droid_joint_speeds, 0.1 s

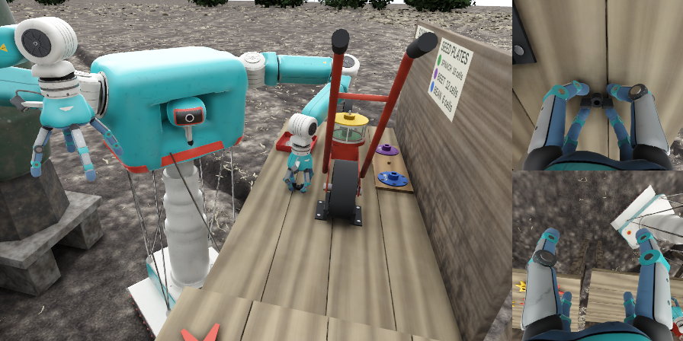R joints 92 99 -59 129 119 -98 -35, 318 -347 1017, 1 0 -100, 0 100 0, 126, tips 0 -73 123, 72 0 123, 0 72 123, -72 0 123. L joints 72 72 -92 134 -111 68 -21, 317 272 732, 0 1 -100, -20 -98 -1, 38, tips 0 26 123, 25 0 123, 0 -26 123, -26 0 123. Torso joints 340. Base. Camera 965 -440 1302, -68 56 -47, 63 78 1

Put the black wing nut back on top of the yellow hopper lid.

[0.00, 0.00, 0.00, 0.00, 0.00, 0.00, 0.00, 0.00, 0.000, 0.000, 0.000, 0.000, 0.000, 0.000, 0.000, 0.000, 0.000, 0.000, 0.000, 0.000, 0.00, 0.00, 0.00, 0.00, 0.00, 0.00, 0.00, 0.77, 0.000, -0.026, -0.001, -0.028, 0.000, -0.001, 0.000, 0.027, -0.002, 0.021, 0.000, 0.000, 0.000, 0.000, 0.000, 0.00]
